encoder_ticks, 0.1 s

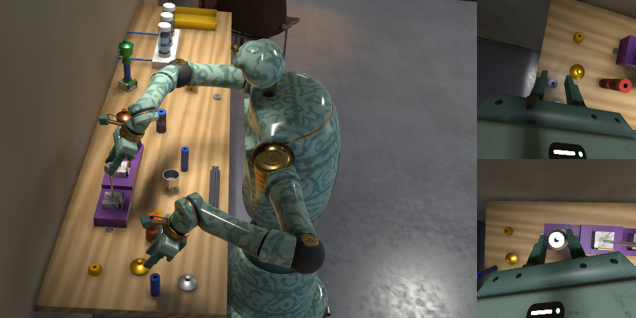R joints 112 -8 -86 72 -140 99 36, 577 139 197, 48 13 -87, 26 -96 0, 38. L joints 92 106 -74 132 103 -77 -129, 422 446 153, 50 0 -87, 0 -100 -1, 34. Torso joints 225. Base. Camera 288 1364 1259, -6 -77 -63, -100 0 9
3318,1951,1068,2863,451,3178,2453,38,3093,3249,1208,3550,3220,1167,585,34,225,0,0,2048

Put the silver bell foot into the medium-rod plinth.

3312,1951,1066,2860,448,3170,2454,28,3093,3249,1208,3550,3220,1168,585,34,225,0,0,2048
